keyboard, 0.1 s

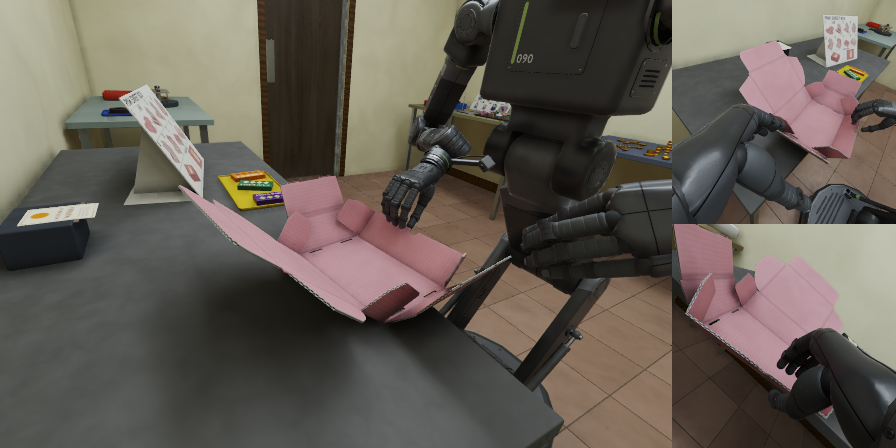R 166 299 651, -26 93 -27, -66 -37 -66, 29, tips 15 25 124, 21 69 125, 4 69 125, -12 70 121, -28 72 109. L 271 152 312, 2 71 70, 100 0 -4, 96, tips 15 10 123, 20 -100 126, 4 -105 125, -12 -105 122, -28 -100 105. Base. Camera 1143, 2 43 90, 100 -5 0

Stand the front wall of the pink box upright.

R> a4 f7 s2 k1
